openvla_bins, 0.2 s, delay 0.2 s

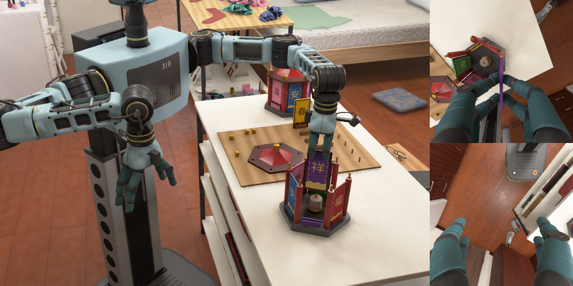R -157 109 1117, 1 86 52, 68 -39 63, 112, tips 19 -66 131, 19 66 131, -19 66 131, -19 -66 131. L 284 28 1314, 1 86 52, -32 49 -81, 0, tips 19 7 130, 19 -8 131, -19 -7 131, -19 8 130. Base. Camera 979, -1 -86 -51

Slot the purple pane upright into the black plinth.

128 128 128 128 128 128 255 128 128 128 128 128 128 128 128 128 128 128 128 129 146 139 128 128 128 0 128 128 128 128 128 128 128 128 128 128 128 128 128 128 128
